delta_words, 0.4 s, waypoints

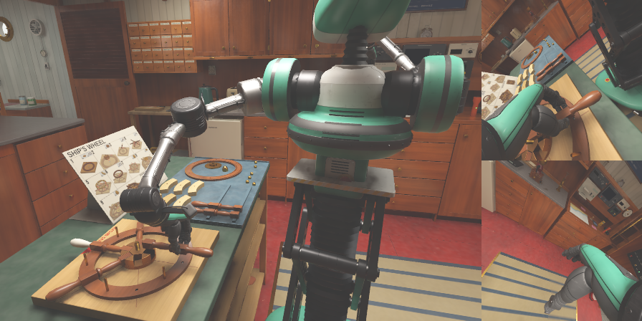R 549 86 1368, 0 100 0, 43 0 91, 96, tips 15 -12 123, 21 106 124, 4 106 125, -13 107 122, -28 104 102. L -167 465 634, 2 100 3, -26 3 -96, 14, tips 14 -32 124, 24 -61 125, 6 -62 126, -10 -43 56, -22 -41 51. Base. Camera 558, -1 34 94, 100 2 0

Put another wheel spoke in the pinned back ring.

R right 0 L right 3 down 11 ccw 2 tipleft 1 close 14t502481494i499510497m500510496r500500500l501501501
